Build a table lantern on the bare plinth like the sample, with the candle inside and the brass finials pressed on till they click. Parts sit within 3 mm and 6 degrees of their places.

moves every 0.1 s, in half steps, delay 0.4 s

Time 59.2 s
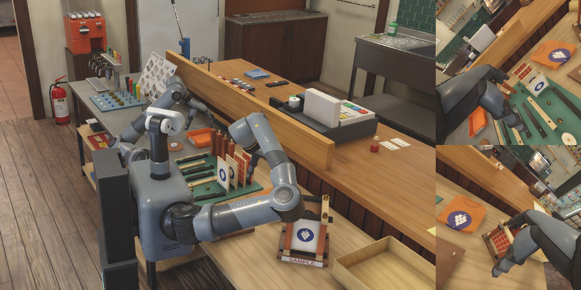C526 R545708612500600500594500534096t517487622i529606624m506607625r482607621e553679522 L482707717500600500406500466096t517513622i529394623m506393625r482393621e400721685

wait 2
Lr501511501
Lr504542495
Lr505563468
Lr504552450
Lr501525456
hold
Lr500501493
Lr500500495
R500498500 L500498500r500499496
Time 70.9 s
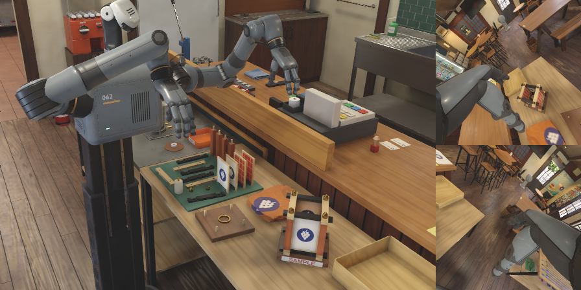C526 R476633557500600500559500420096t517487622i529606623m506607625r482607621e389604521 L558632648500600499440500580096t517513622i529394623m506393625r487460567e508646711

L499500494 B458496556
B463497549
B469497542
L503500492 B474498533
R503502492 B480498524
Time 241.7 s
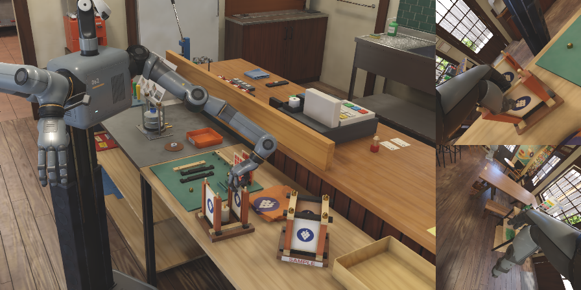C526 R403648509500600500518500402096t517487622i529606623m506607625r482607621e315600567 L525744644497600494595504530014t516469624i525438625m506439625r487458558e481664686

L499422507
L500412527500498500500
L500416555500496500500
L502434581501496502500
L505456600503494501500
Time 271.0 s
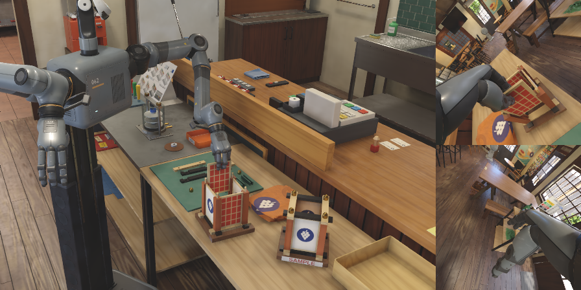C526 R403648509500600500518500402096t517487622i529606623m506607625r482607621e315599567 L505725652505600497463505593000t517462623i524445625m506445624r486457556e478628749

L500520500
L500510500
hold
hold
L500500500
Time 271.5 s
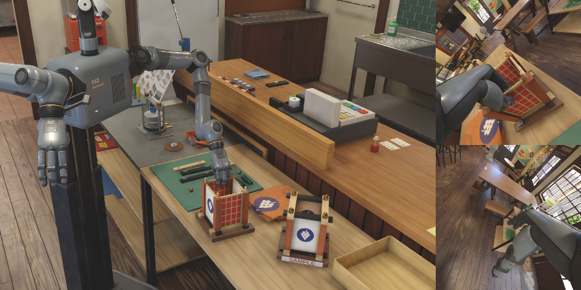C526 R403647509500600500518500402096t517487622i529606623m506607625r482607621e315599567 L505742652505600497463505593001t517462623i524445625m506445624r486457556e478644747

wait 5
L500500500
hold
Lt503486495i499510496m500505498
Lt501496499i500503499m500501500
Lt500501500i500499500m500499500
Lt500501500i500499500m500499500
Lt500501500i500498500m500498500
Lt500502500i500498500m500497500
Lt500506500i501492500m500494500r500501502
Lt500512500i501488500m500489500r500502506
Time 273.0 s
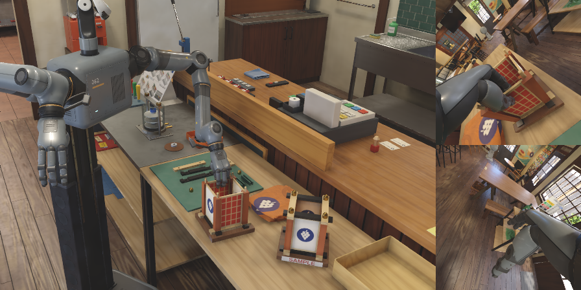C526 R403648509500600500518500402096t517487622i529606623m506607625r482607621e315599567 L505743652505600496463505593002t517463624i524444625m506444625r486457556e477644747

Li501488500m500489500r500503506
Lr500502506
Lr500501505
Li500500499
hold
hold
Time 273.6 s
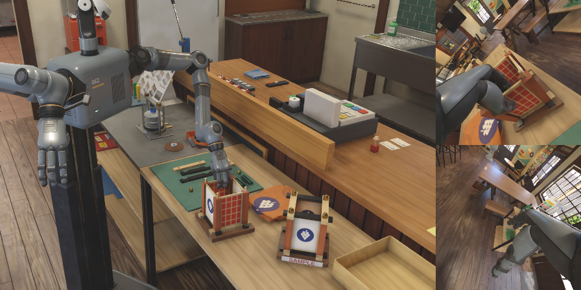C526 R403648509500600500518500402096t517487622i529606623m506607625r482607621e315599567 L505743652505600497463505593025t516474624i525432625m506433625r487459561e477645747

L500496500
L500484500
L499468503
L499440503
L503418510
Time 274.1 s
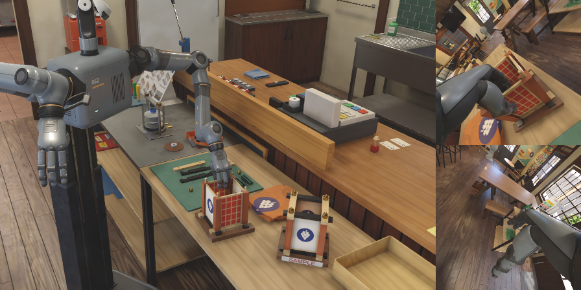C526 R403648509500600500518500402096t517487622i529606623m506607625r482607621e315599567 L505743652505600497463505593030t516477624i526430624m506430625r487460566e477645747

L506420535501500502500
L510438562
L516480583502498504500
L519520598
L514542602502498504500
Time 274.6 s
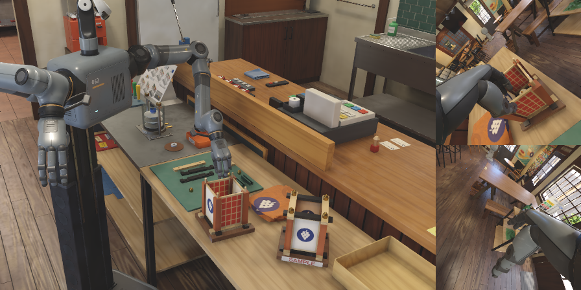C526 R403648509500600500518500402096t517487622i529606623m506607625r482607621e315599567 L506729654505600497463505593030t516477624i526430624m506430625r487460566e477634750

L509548600
L501548593502500504500
L493546590
L488542584503498501500
L482542582
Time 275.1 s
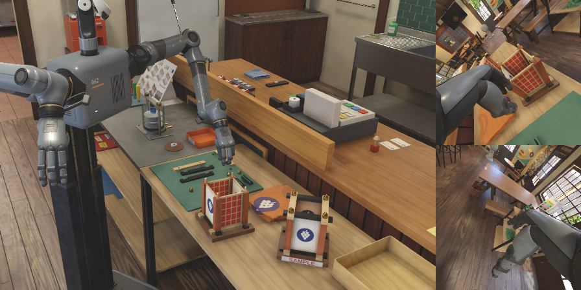C526 R403647509500600500518500402096t517487622i529606623m506607625r482607621e315599567 L510729678503600498461503592030t516477624i526430624m506430625r487460566e468623759

L475544581
L468548585501498502500
L461550588
L454550587
L447550584
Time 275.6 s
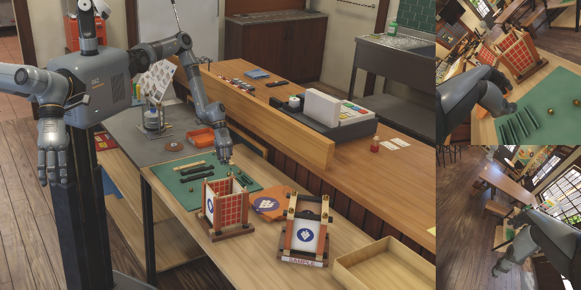C526 R402648509500600500518500402096t517487622i529606623m506607625r482607621e315599567 L507741702501600499460501592030t516477624i526430624m506430625r487460566e458628767

L444548581500498500500
L440548578
L437548575501498502500
L439550567
L448558557500498500500
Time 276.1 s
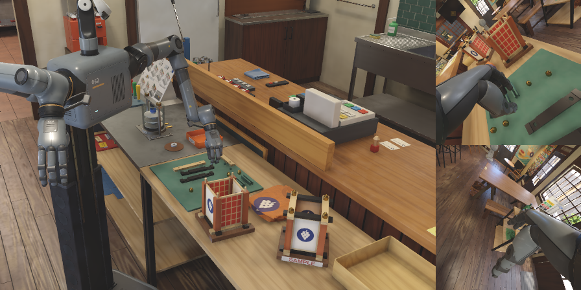C526 R403647509500600500518500402096t517487622i529606623m506607625r482607621e315599567 L496755725501600499459501591030t516477624i526430624m506430625r487460566e447633774

L463558538
L482546518
L497528504
L500512500
hold
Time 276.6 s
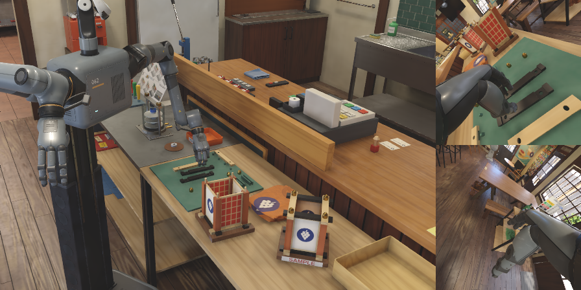C526 R403647509500600500518500402096t517487622i529606623m506607625r482607621e315599567 L482768743500600499458501591030t516477624i526430624m506430625r487460566e437641778

hold
hold
hold
hold
hold
L502510499
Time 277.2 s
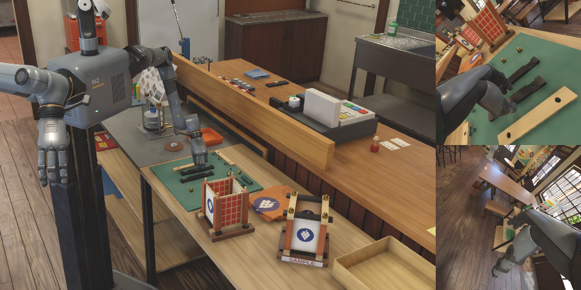C526 R403648509500600500518500402096t517487622i529606623m506607625r482607621e315599567 L479775745500600499457501590030t516477624i526430624m506430625r487460566e435647777

L499520498
L499522498
L500518500
hold
L500502500
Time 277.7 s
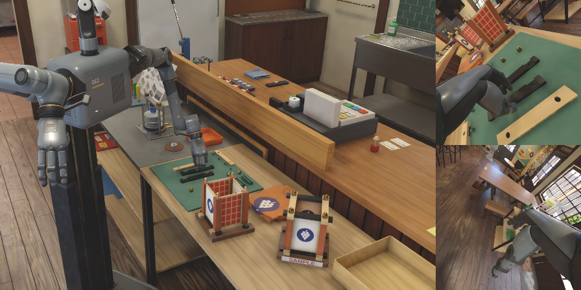C526 R403648509500600500518500402096t517487622i529606623m506607625r482607621e315599567 L479776745500600499457501590030t516477624i526430624m506430625r487460566e435648777

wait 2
L500500500t500495500i500504500m500505500
hold
Lt500495500m500505500
Lt500495500i500504500m500505500
Lt501500500m500505500
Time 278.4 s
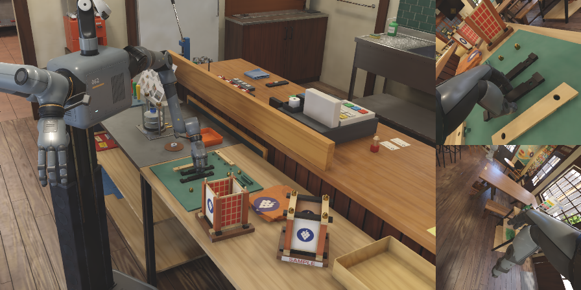C526 R403648509500600500518500402096t517487622i529606623m506607625r482607621e315599567 L479779745500600499457501590030t516477624i526430624m506430625r487460566e435652776

Li500501501m500500499
Lt501495499i500500499m500502499
Lt500489497i500501499m500503498r500499498
Lt500487497i500503499m500505499r500500497
Li500504499m500505498
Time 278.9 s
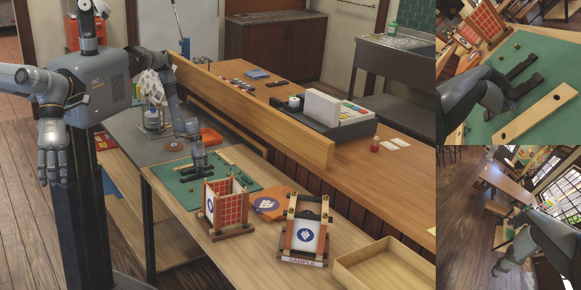C526 R403648509500600500518500402096t517487622i529606623m506607625r482607621e315599567 L479779745500600499457501590021t516473624i525435625m506436625r487460566e435651776

Li500505499r500500497
Lt501491498m500506498r500500497
hold
Lr500500497
hold
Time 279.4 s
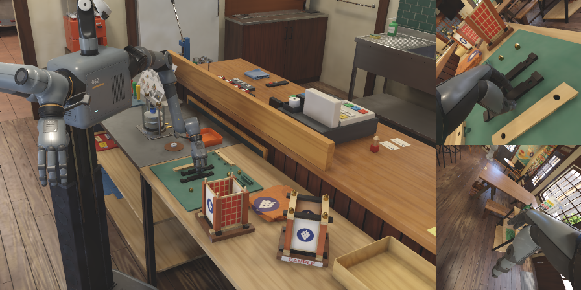C526 R403647509500600500518500402096t517487622i529606623m506607625r482607621e315599567 L479779745500600499457501590020t517471623i525434624m506435625r487460564e435652776

hold
L500484500r500499498
L501466497
L505440491500496500500
L506418479500492500500r500499499
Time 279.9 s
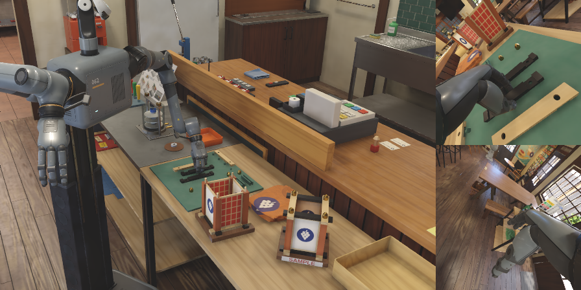C526 R403648509500600500518500402096t517487622i529606623m506607625r482607621e315599567 L479779745500600499457501590020t517471624i525434624m506436625r487460559e435652776

L513412458500484500500
L522418436500478500500
L528432417500472500500
L534446410500466500500
L537452406500462500500
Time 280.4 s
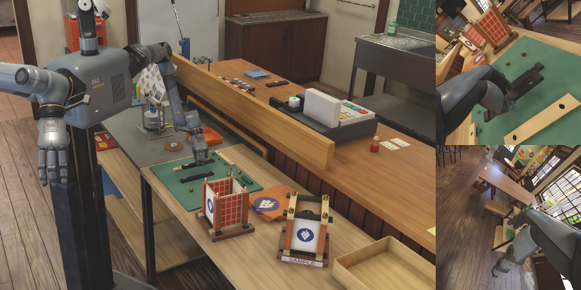C526 R403647509500600500518500402096t517487622i529606623m506607625r482607621e315599567 L480767743500600500455501589020t517471624i525434624m506436625r487458557e434640779

L534454405500462500500e434596488
L530454403500464500500e450604475
L530456403501464497500e467612460
L527456400502462499500
L522456400500462500500
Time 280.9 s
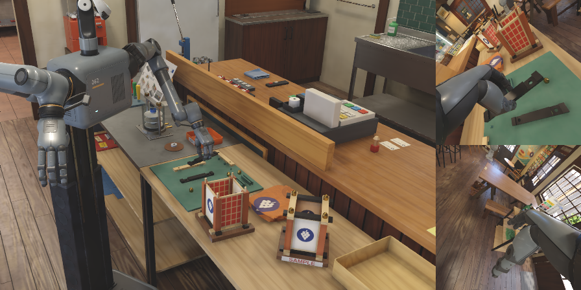C526 R403648509500600500518500402096t517487622i529606623m506607625r482607621e315599567 L488749721500600500431500573020t517471624i525434624m506436625r487458557e419643781

L520456399500462500500
L518456400502462499500
L513456400501462497500
L511456399501462497500
L506456399500462500500
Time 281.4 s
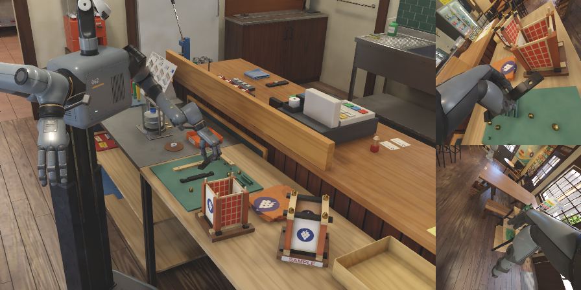C526 R403647509500600500518500402096t517487622i529606623m506607625r482607621e315599567 L495736695500600500410500544020t517471624i525434624m506436625r487458557e412672770

L504456400500464500500e565552382
L502458399502464499500e562538376
L499460398502462499500e556526368
L497470399500462500500e544514367
L495490404499464498500e530504379
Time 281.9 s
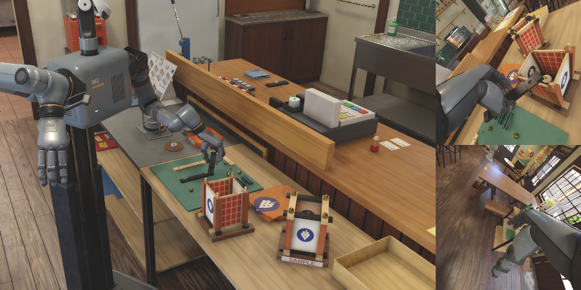C526 R403647509500600500518500402096t517487622i529606623m506607625r482607621e315599567 L499725670502600500401502512020t517471624i525434624m506436625r487458557e425696743

L496528424499474498500
L496562451500482500500t500490498r500499499
L498562479
L500542496
L499524503
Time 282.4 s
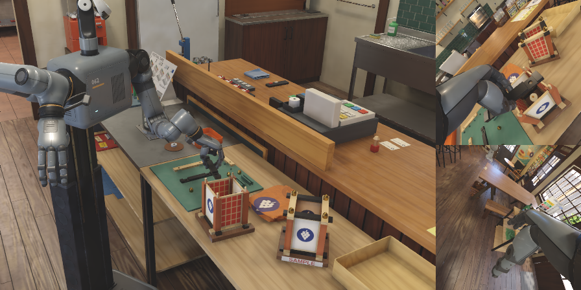C526 R403648509500600500518500402096t517487622i529606623m506607625r482607621e315599567 L498715642502600500403502477020t517471624i525434624m506436625r487458557e438702708

L499508503
hold
hold
hold
L501500502
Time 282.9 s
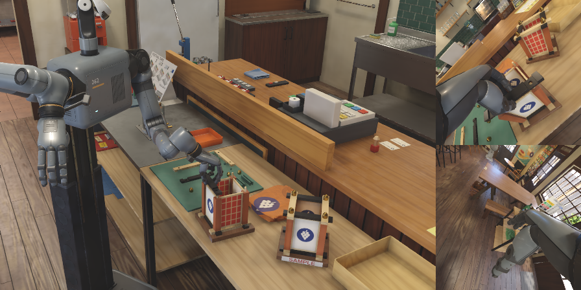C526 R403647509500600500518500402096t517487622i529606623m506607625r482607621e315600567 L497727632502600501406502466020t516471624i525434624m506436625r486457556e436702703

hold
L501500502500498500500
hold
hold
L500500500
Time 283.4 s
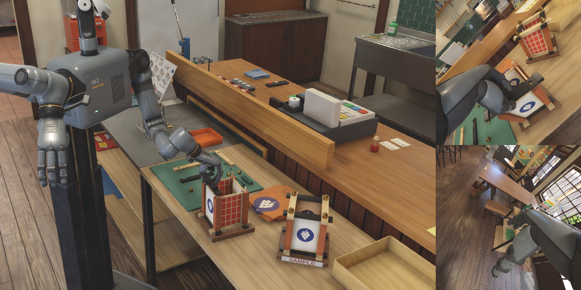C526 R403648509500600500518500402096t517487622i529606623m506607625r482607621e315600567 L497728632502600501406502466020t516471624i525434624m506436625r486457556e436702703

L501502502500498500500
L504504503
L504506503500498500500
L503508501
L500508500
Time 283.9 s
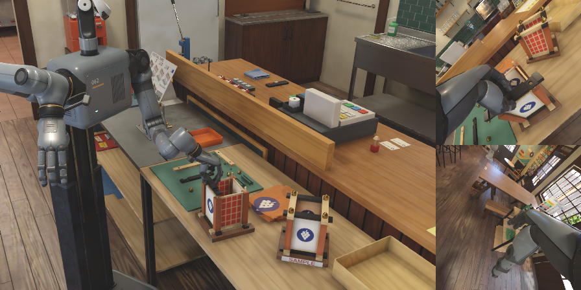C526 R403648509500600500518500402096t517487622i529606623m506607625r482607621e315600567 L498728632502600501406502465020t516471624i525434624m506436625r486457556e436702703

hold
hold
L500500500
hold
hold
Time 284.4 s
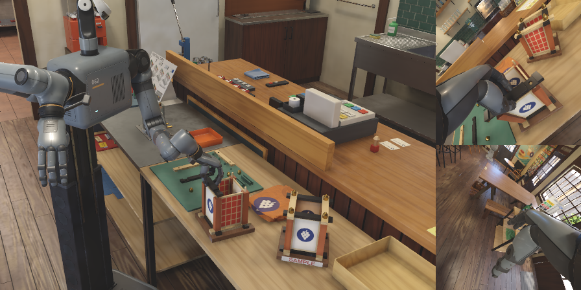C526 R403648509500600500518500402096t517487622i529606623m506607625r482607621e315600567 L498730632502600501407502464020t516471624i525434624m506436625r486457556e436702703

L501504502
L501510502
L501516502
L501516502
L498514501
L500512500
hold
